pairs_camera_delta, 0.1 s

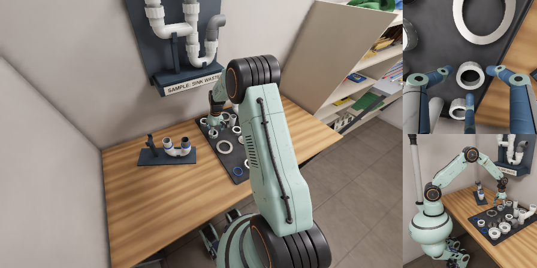R 77 -17 874, 0 64 77, -98 17 -13, 70, tips 0 -43 147, 37 21 147, -37 22 146. Base. Camera 708, 0 -63 -78

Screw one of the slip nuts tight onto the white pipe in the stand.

position x=+0 y=+9 z=+11 rotation rx=+0.1 ry=-0.4 rz=+0.3 grip=+1 thumb thumb_x=+0 thumb_y=-1 thumb_z=+0 index index_x=+0 index_y=+0 index_z=+0 middle middle_x=+0 middle_y=+0 middle_z=+0 | base forward=+0 left=+0 turn_left=+0.0
